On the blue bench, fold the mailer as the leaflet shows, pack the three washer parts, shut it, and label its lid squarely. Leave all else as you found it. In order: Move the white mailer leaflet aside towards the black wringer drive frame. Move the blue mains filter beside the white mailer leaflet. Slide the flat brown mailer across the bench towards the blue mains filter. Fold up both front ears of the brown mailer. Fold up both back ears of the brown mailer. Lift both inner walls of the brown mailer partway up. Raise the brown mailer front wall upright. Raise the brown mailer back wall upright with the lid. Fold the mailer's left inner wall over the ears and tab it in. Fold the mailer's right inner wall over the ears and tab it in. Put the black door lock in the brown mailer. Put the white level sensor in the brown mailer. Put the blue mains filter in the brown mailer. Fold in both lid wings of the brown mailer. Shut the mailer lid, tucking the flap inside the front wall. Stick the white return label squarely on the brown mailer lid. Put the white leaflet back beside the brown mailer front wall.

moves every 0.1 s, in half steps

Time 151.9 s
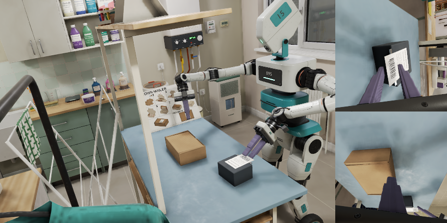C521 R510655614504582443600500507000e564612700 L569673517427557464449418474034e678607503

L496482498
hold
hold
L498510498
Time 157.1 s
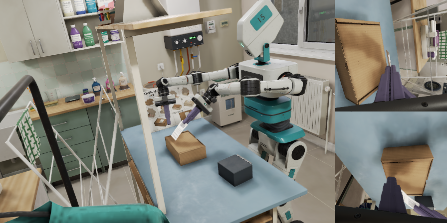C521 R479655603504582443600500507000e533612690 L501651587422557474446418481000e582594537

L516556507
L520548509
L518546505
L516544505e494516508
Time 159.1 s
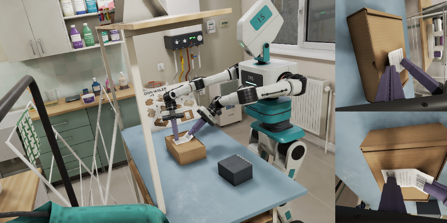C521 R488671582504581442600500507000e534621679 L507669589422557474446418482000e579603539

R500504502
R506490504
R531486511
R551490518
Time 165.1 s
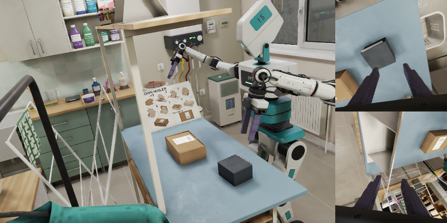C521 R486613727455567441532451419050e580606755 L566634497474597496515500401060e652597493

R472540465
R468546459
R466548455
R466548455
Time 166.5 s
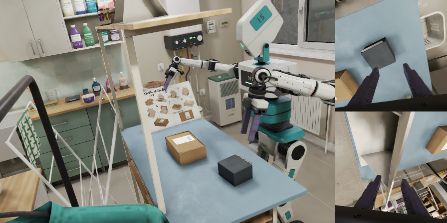C521 R473633710455567441532451419050e575609753 L566634497474597496515500401060e652597493

hold
hold
R500500500500500500466
hold
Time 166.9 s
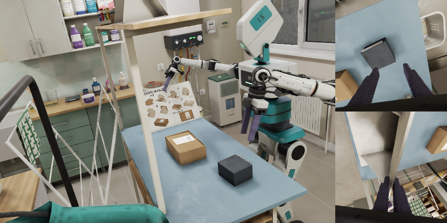C521 R473633710455567441532451419009e575609753 L566634497474597496515500401060e652597493

hold
hold
hold
R500500500
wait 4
R500498500
hold
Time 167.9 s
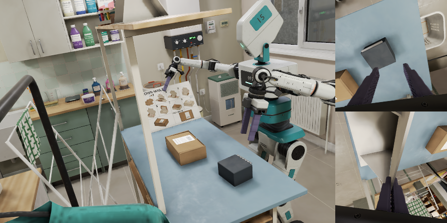C521 R473632710455567441532450419003e575609753 L566634497474597496515500401060e652597493

hold
hold
R500484500
R500464500
R502436498
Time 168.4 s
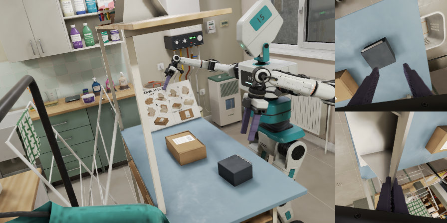C521 R473629710455567441532451419003e574609752 L566634497474597496515500401060e652597493

R502414496
R505410488
R507422484
R506454490
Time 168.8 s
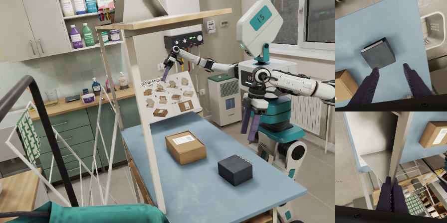C521 R474611708455568442532451419003e567606748 L566634497474597496515500401060e652597493

hold
R500500500
hold
R502498496
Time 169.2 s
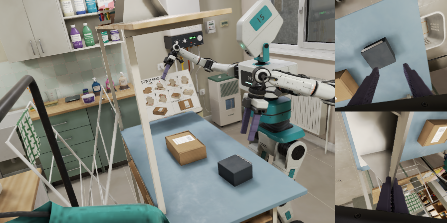C521 R474609707455567441532451419003e567606748 L566634497474597496515500401060e652597493

R513498485500492500500
R529496471500482500500
R548494450498476500500
R563494433498470500500
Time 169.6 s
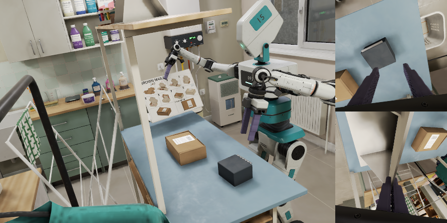C521 R480609700461567436541451423003e568606749 L566634497474597496515500401060e652597493

R575494425500466500500
R580494418500464500500
R582492416498462500500
R580492416498460498500e492498492
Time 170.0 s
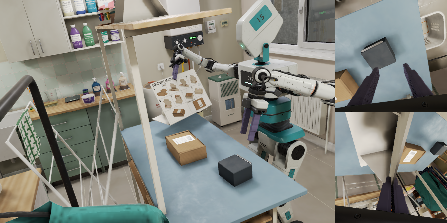C521 R497608683480567428561451437003e569607749 L566634497474597496515500401060e652597493

R580492414500460498500e485492489
R578494412500460500500e473500483
R570494407498458500500e463500472
R558496401498458500500e444500456
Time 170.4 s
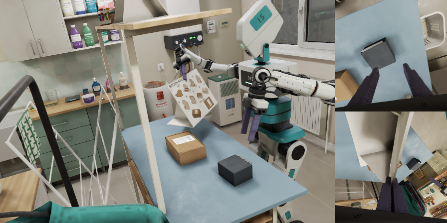C521 R514606663503567426577451459003e563606745 L566634497474597496515500401060e652598493

R543496394500458500500e433496439
R535500390500460500500e427496425 L500502500
R531498388498460500500e428496413
R529498389498462498500e434494405
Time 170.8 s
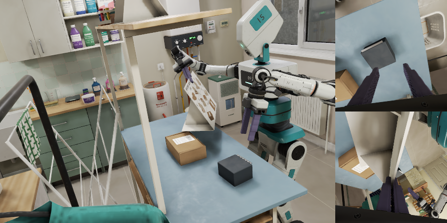C521 R523606639526567431586451486003e548606729 L566634497474597496515500401060e652598493

R529498389498462498500e441492399
R531498386498464500500e449490390
R531500386498466500500e459486386
R531500388500468500500
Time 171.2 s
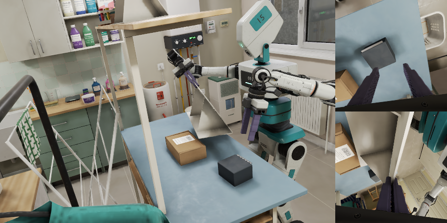C521 R530606614546567441586451511003e536603704 L566634497474597496515500401060e652598493

R531498388498470500500
R529504391498474500500
R524530403500482500500
R517560423500492500500e499518440
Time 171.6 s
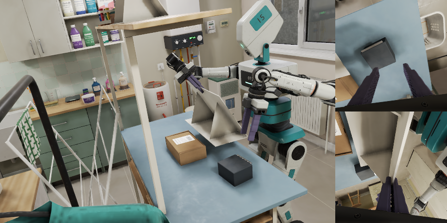C521 R537611588557567452582451529003e533602676 L566634497474597496515500401060e652597493

R506582458e497538488
R497590486
R494576500
R496552502
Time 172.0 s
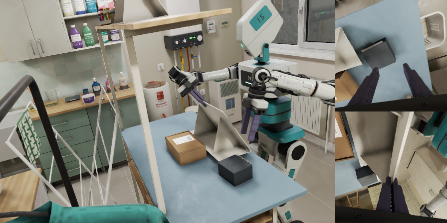C521 R536627584557566451582451529003e533610678 L566634497474597496515500401060e652598493

R498532502
R500516502
R500508500
R500504500500500500540
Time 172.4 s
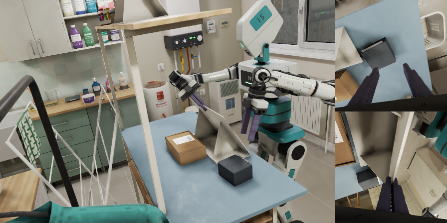C521 R536632585557567452582451529003e533613678 L566634497474597496515500401060e652597493

R500502500500500500540
R500500500500500500540
R500500500500500500540
R500500500500500500539
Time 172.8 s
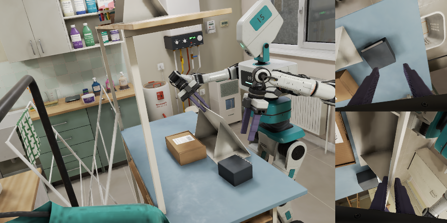C521 R536632585557567452582451529027e533613678 L566634497474597496515500401060e652597493

hold
hold
hold
hold
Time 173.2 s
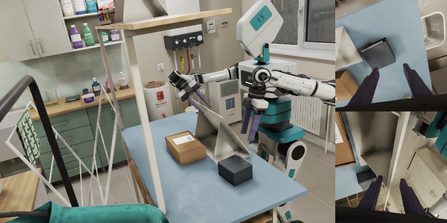C521 R536632585557567452582451529044e533613678 L566634497474597496515500401060e652597493

hold
hold
R488486511
R475470523
R462454538
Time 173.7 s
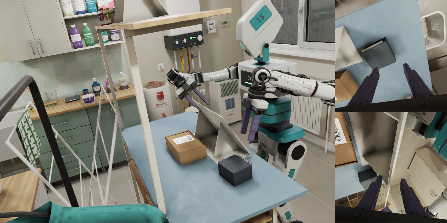C521 R533628588557567452582451529044e533611679 L566634497474597496515500401060e652597493

R452444548500500500516
R451444558
R457450562e503462516
R466464552e503468514
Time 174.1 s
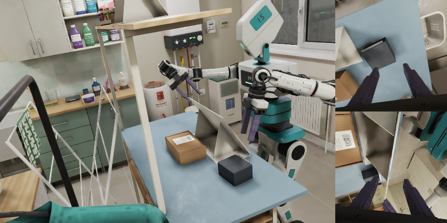C521 R522616601556567451582451529060e533603681 L566634497474597496515500401060e652597493

R480478535
R491490516
hold
R500500500
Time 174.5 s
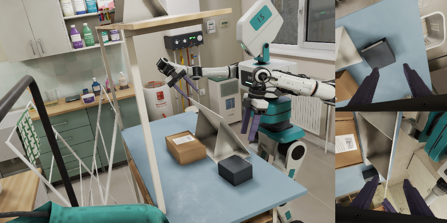C521 R520614604557567452582451529060e533600682 L566634497474597496515500401060e652597493

hold
hold
hold
hold
